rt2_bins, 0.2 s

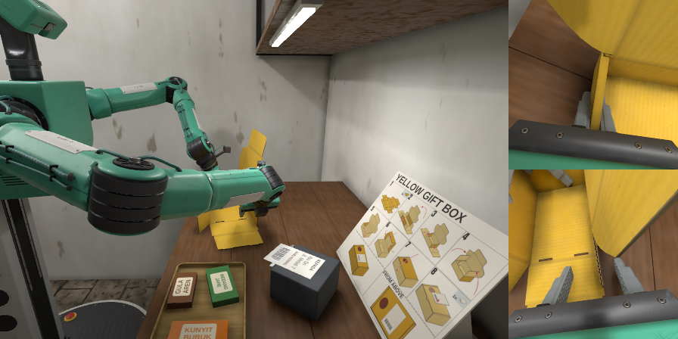R 654 -151 871, -1 69 -72, 100 1 0, 64. L 611 105 845, 50 0 -87, 0 -100 0, 9. Base. Camera 454 -935 1277, 24 92 -31, 97 -25 0

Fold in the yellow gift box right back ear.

0 112 123 127 123 127 128 107 128 128 130 128 128 128 255 128 128 128
